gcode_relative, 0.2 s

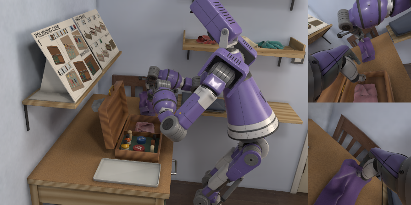R 583 -247 86, 4 -9 -100, 48 -87 10, 0, tips 15 41 122, 16 57 124, 7 45 63, -10 43 56. L 432 10 132, 14 -15 -98, -65 73 -20, 25, tips 15 -19 124, 15 -75 126, 6 -44 74, -10 -40 66. Base. Camera -147 1474 826, 34 -85 -39, -92 -39 5

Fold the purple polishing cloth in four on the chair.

T1 G91 G1 X4.5 Y-14.4 Z-15.1 A0.5 B0.0 C2.6 S0.0
T2 G91 G1 X0.0 Y0.0 Z0.0 A0.0 B0.0 C0.2 S25.3
